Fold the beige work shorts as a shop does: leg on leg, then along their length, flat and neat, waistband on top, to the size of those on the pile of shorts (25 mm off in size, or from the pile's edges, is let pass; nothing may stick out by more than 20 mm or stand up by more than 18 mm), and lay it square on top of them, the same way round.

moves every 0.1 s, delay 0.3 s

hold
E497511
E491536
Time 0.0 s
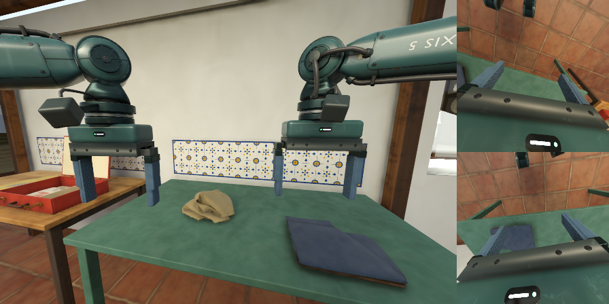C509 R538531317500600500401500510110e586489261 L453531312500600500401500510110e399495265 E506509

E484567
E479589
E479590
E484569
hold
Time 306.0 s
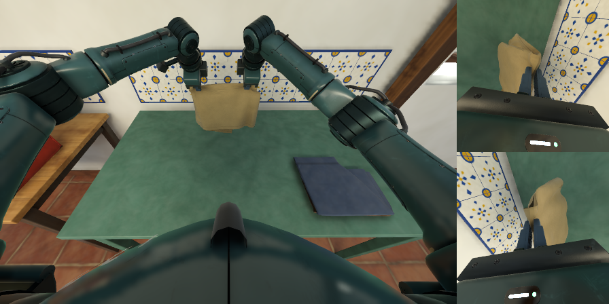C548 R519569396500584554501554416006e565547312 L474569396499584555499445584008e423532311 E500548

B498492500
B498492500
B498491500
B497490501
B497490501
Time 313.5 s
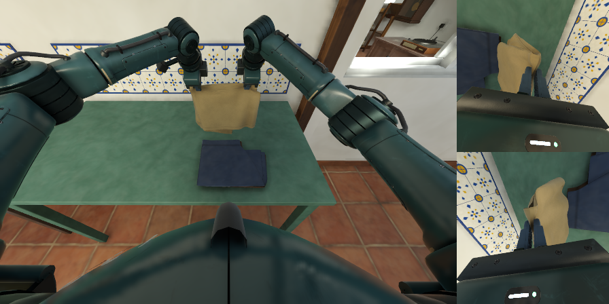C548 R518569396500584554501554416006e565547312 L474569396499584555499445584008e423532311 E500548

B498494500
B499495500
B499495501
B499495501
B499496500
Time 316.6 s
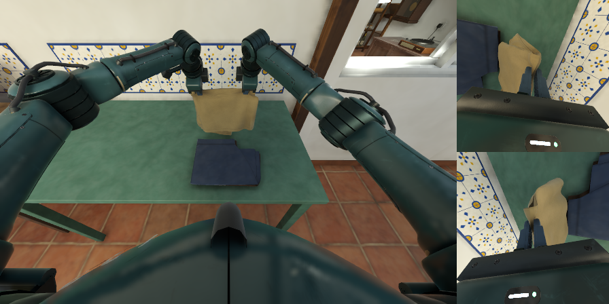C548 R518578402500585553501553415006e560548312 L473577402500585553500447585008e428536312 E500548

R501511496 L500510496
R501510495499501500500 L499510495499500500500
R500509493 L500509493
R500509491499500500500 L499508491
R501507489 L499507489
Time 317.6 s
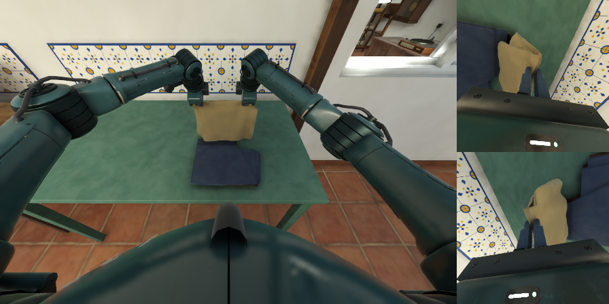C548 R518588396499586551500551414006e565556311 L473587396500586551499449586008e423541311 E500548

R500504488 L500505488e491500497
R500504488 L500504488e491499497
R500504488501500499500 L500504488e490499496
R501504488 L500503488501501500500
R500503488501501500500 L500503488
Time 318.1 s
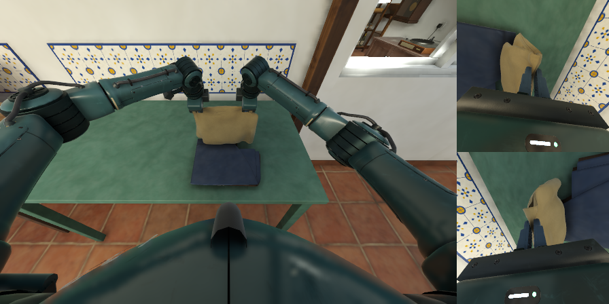C548 R518591389499586550501550414006e569560309 L473590389499586551500449586008e419542310 E500548

R500503488 L500504487501500500500
R501503488501500500500 L500504487
R501503488 L500503488
R500503488501500500500 L500503488501500500500
R500503488 L500503488
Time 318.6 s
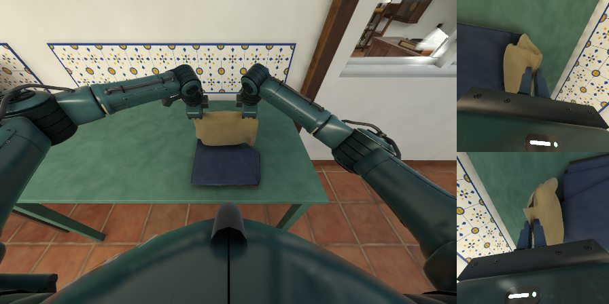C548 R518593383500585552500552415006e574564307 L473592383500585552500448585008e414542308 E500548

R500503491 L500502491
R500502495 L500501495
R500500498
L500500499
hold
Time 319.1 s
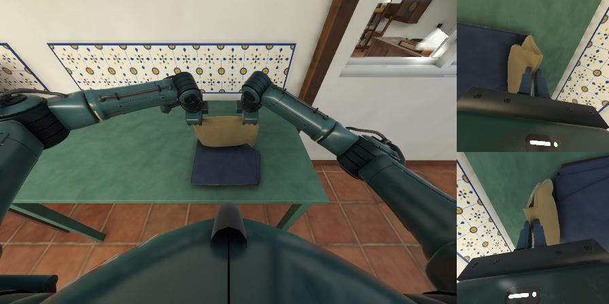C548 R518595378500585553500553415006e577566305 L473593378500585553500447585008e411543307 E500548

hold
hold
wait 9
R501501497501500500500 L500501497
R501503494 L500502495501500500500
R501505491502500500500 L500505491502500500500
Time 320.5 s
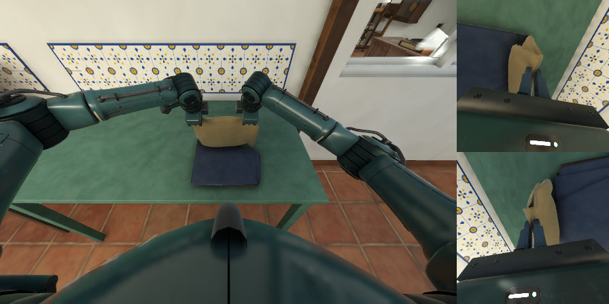C548 R518594378500585553501553415006e577566305 L473593378500585553500447585008e411543307 E500548

R501506489503500500500 L500506488503500500500
R501507488503501500500 L500507487503500500500
R501507488503501500500e509504495 L500507488502500500500
R501508488503500500500 L500508488502500500500
R501508488503500500500 L500508488503500500500
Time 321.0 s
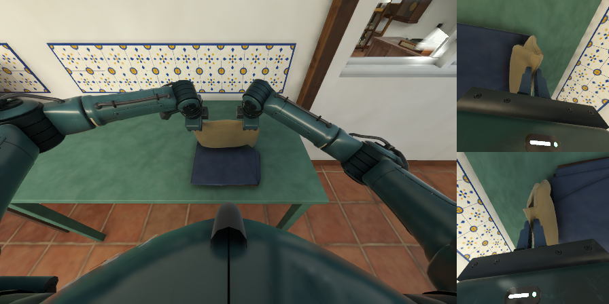C548 R519597373500583556500556417006e580570303 L473596373500583556499444583008e408545305 E500548

R501508488503500500500 L500508488503501500500
R501509489503500500500 L500508489504501500500
R501509490503500500500 L500508489504500500500e495501497
R500509489503501500500 L500509489503500501500e497502498
R500509489504501500500 L500509489503500501500
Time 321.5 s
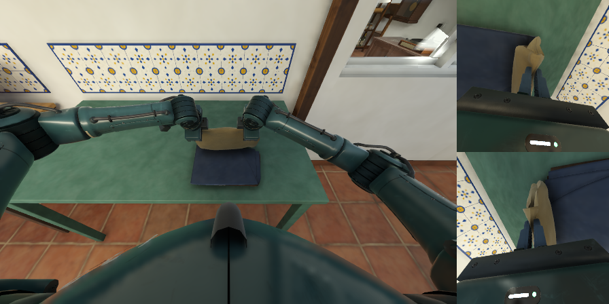C548 R519602367499580561500561420006e584573299 L474600367501580561500439580008e405548303 E500548

R501509489504500499500 L500510488504500500500
R501509490504500500500 L500509489504500500500
R500509490504500500500 L500509489504500500500
R500510490504500500500 L500510489504500500500
R500509490504500500500 L500509490504500500500
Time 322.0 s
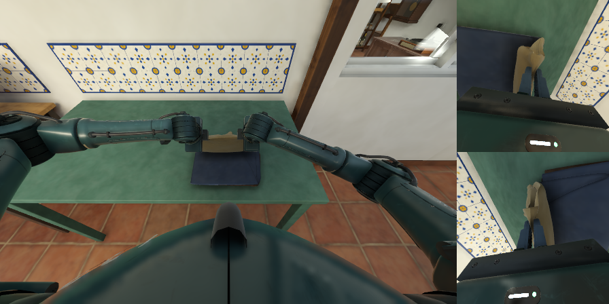C548 R519606361499575566500566425006e587577296 L474605361500575566500434575008e403551301 E500548

R500509490504501500500 L500509490504500500500
R500510490505501500500 L500510490505500500500
R500511490505500500500 L500511490505500501500
R501510491505500500500 L500510490504500501500
R501510491504500499500 L500509490504500500500
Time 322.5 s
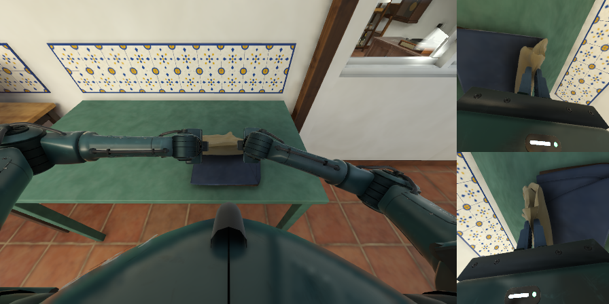C548 R519612356500570571500571430006e589581291 L474610356500570571499429570008e402555299 E500548

R500509490504500500500 L500509490505500500500
R500509490505500500500 L500510490505500500500
R501510490505500500500 L500510490505500500500
R500510491505500500500 L500510490505500500500
R500510491505500500500 L500509490505500500500
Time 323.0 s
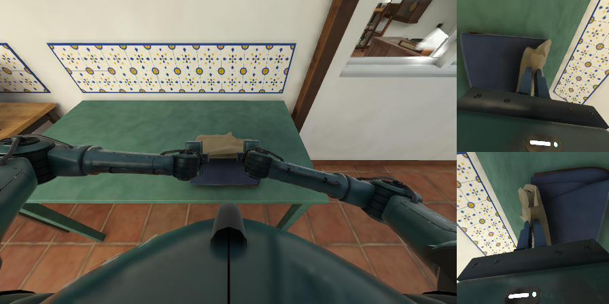C548 R519617350499563578500578437006e591585287 L474616351500563577499423563008e402561298 E500548

R500510491506500500500 L500510490506501500500e502507498
R501510490506501500500 L500510490506501500500e502507498
R501509491506501500500 L500510490506500500500e503510497
R500510491506500499500 L500510490506500501500e503513496
R500510491506500499500 L500509491506500501500
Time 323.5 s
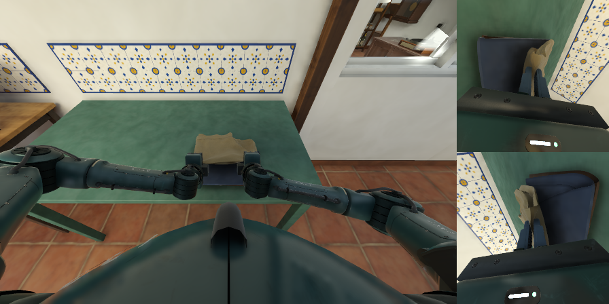C548 R519622346499556583500583444006e592589282 L474621346500556583500417556008e402565296 E500548

R500510490506500500500 L500509491506500500500
R500509490506500500500 L500510490506500500500
R501510490506500500500 L500510490506500500500
R500509491506500500500 L500510490506500500500
R500510491505500500500 L500509490505500500500
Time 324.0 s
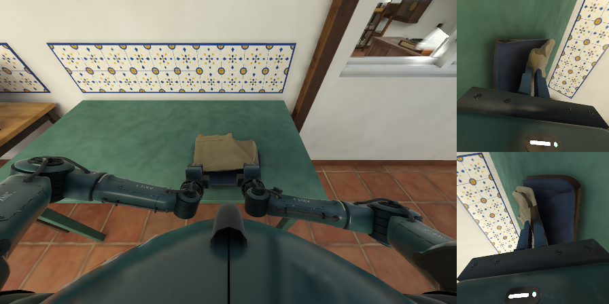C548 R519627341500547588500588453006e592593277 L474626341500547589500411547008e404572294 E500548

R500507493504500500500 L500507492504500500500
R500505495503500500500 L500505495
L500502498501500500500
hold
hold
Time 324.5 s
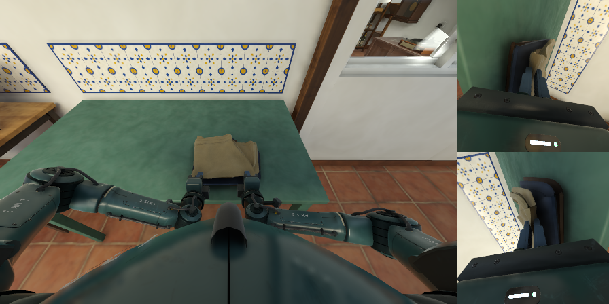C548 R519631337499539592500592461006e592596274 L474630337500539592500408539007e405577292 E500548

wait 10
R501500499
R501500499500501500500
R501501498e499499501 L500501499501501500500
R500501496501502500500e498500501 L500501498
R501501495501502500500 L500502498501501500500
R501502495501502500500 L501502498501502500500
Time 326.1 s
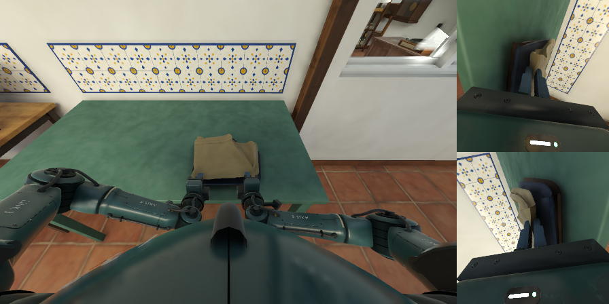C548 R519632337500539592500592461006e592596274 L474631337501539592500408539007e405577291 E500548

R501502495501502500500 L501502498
R501502494501502500500 L501501498501502500500
R501502494501502500500 L501501498
R501502494501502500500 L500501498502502500500
R501501495501502500500 L500501498
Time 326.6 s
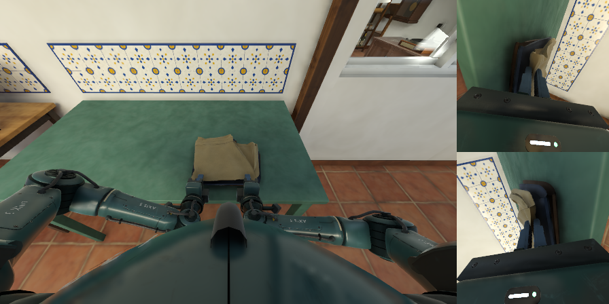C548 R519633334503537593499593463006e591597273 L474632336503537593501407537007e405578291 E500548

R501501496 L500501499
R501501498500501500500 L501501499
hold
L500500500
R500500499
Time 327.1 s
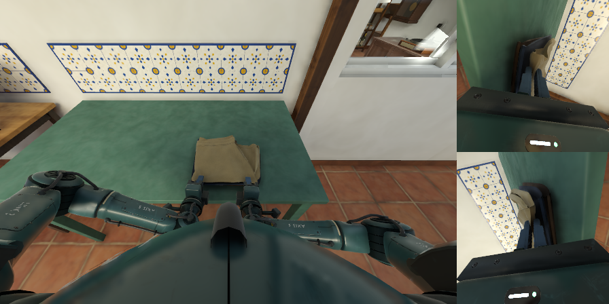C548 R520633332505536593498593464006e590598271 L474632335505536593501407536007e405578290 E500548

hold
R500499499500501500513 L500499500500501501511
R501498500 L500498500
R500497499500500500500 L500497499500500500509
R500498498 L500498498
R500499497 L500499496
R500499495 L500500494
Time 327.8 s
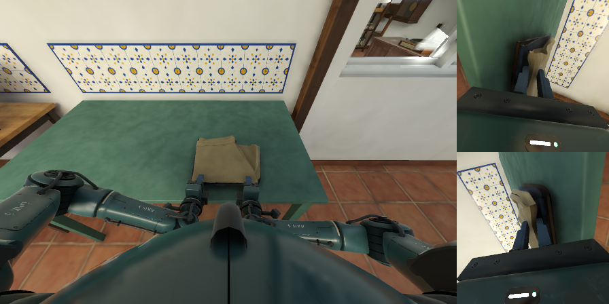C548 R520633332506536593497593464019e590599271 L474632335505536593502407536020e405578291 E500548

R500499493 L500500492e501500500
R500499492 L500499491e501500500
R500499492500500500503 L500498491500500500503e500501499
R500499492 L500499490e500503498
R500500492 L500500491
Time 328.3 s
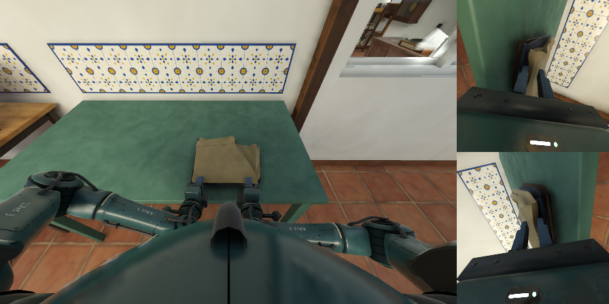C548 R520632329506536593498593464019e590599270 L474631332505536593502407536020e405578290 E500548

R500500492 L500500491
R500499492 L500499491
R500499492 L500499491
R499499492 L500499492
R500500494500500500503 L501500493
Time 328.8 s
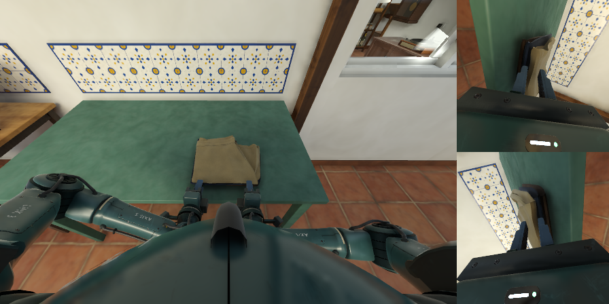C548 R520632325506536593498593464022e591600268 L474631327505536593502407536023e404579289 E500548

R500500497 L500500496
R500500499 L500500498
hold
hold
hold
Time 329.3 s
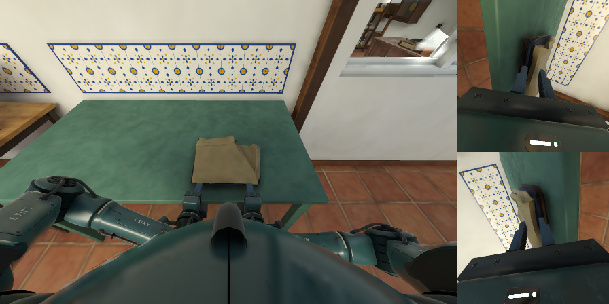C548 R520632322505536593498593464025e591600267 L474631324505536593502407536023e404580288 E500548

hold
R501496500501500500496 L502496501501500500500
R502492501502499500491 L505492501502500500493
R504488502502499499500 L508487501503499499500
R505485503503499499494 L510485501503498499492e510500507
R505484504503498500500 L511485503503498500500
R504486506503498500500 L512486505503499500500
R505491509503499500500 L514490508503499500500
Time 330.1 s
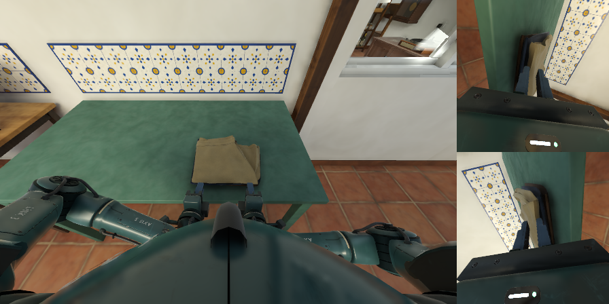C548 R521628323505534594499594466012e593599268 L477627324504533594501406533011e407581290 E500548

R505495511502499500497e507493507 L515494511502499500497
R506497513502498500500 L516497512502499500500
R506497513502498500495 L516497513502499500495
R506498513502499500500 L515498512502499500500
R505500513502499500500 L514500512502499500500
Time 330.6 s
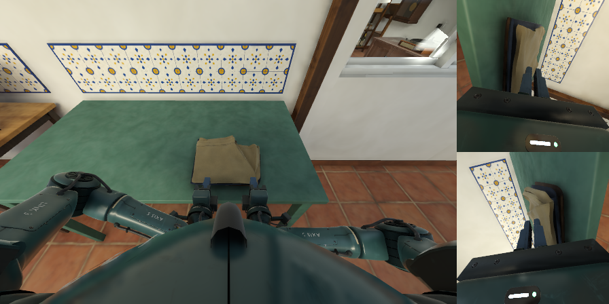C548 R524622328502529596500596471005e597595270 L485621329502528596500404528005e414582293 E500548

R504504512 L513504511501499500500
R504508509501499500500 L511508509501499500500
R502513506 L507513506
R500517504 L504516503e508504499
R499515502 L502514502
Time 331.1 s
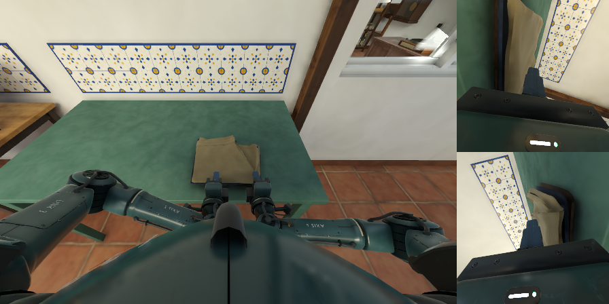C548 R526623334500526596500596474000e599593271 L491622334500526597500403526000e422584295 E500548

R500509501 L502509501
R500504500 L501505500
R500501500
hold
hold
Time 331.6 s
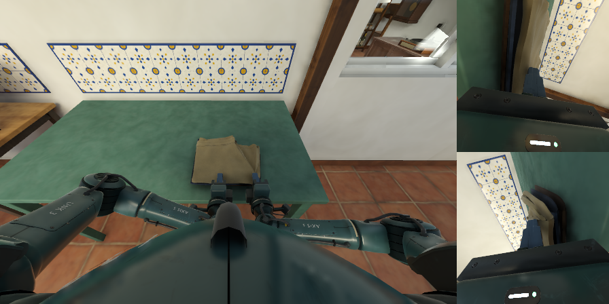C548 R526629335499526597500597474000e598594271 L493628336500525597500403525000e424586294 E500548

R500501500 L499501500
R500503500 L499503500
R500505500 L500505500
R500505500 L500505500
R500505500 L500505500
R500505500 L500505500
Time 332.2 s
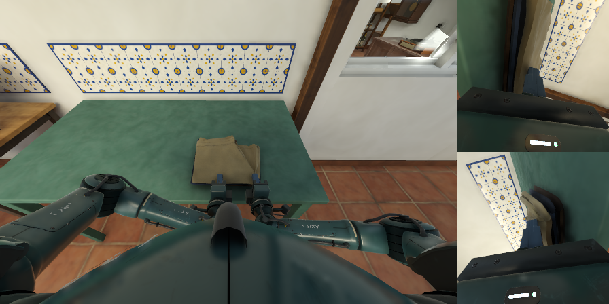C548 R526631335499526597500597474000e598594270 L493629336500525597500403525000e424586294 E500548

R500505500 L501505500
R500505500 L500505500
R500505500 L500505500
R500505500 L500505500
R500506500 L500506500
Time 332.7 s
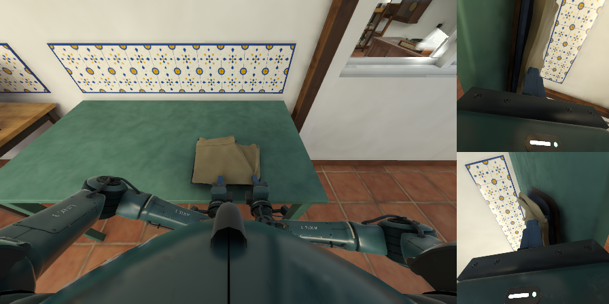C548 R526633335499526597500597474000e597595270 L493632336500525597500403525000e425588293 E500548

R500500500 L500500500500500500500
hold
R501500501
L500501501
hold
